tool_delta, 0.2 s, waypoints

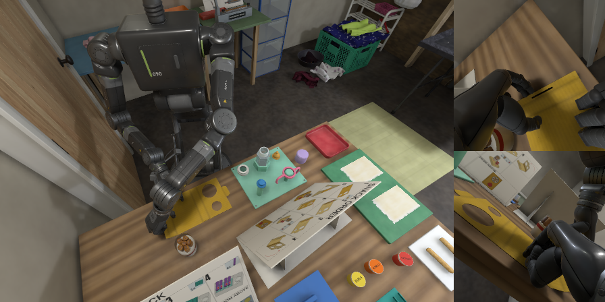R -229 821 342, 30 81 -51, 50 -58 -64, 0, tips 21 44 80, 17 49 125, 6 43 75, -10 40 67, -22 38 60. L -266 788 238, 20 97 12, 83 -23 51, 46, tips 15 -16 124, 23 -77 126, 7 -78 125, -10 -41 66, -22 -39 59. Base. Camera 830, -3 81 58, 100 4 0

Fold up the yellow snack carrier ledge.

R498496506501499500500t500500500i500502500m500500501r500500500l500500500 L498516499500500500499t500500500i500500500m499500500r500500500l500500500
